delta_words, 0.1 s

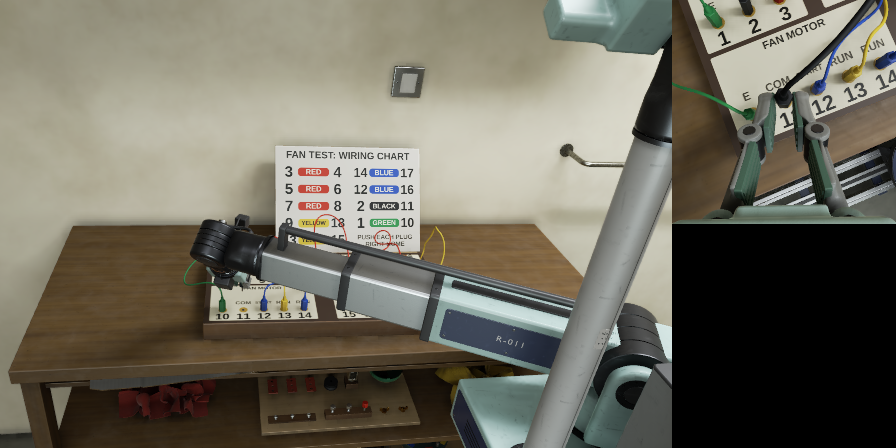R -141 741 1046, 13 77 62, 98 0 -20, 14. Base. Camera 884, 4 49 87, 100 -9 0

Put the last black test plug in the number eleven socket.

R right 2 down 37 away 6 tipaway 1 ccw 1 close 14 B500500500
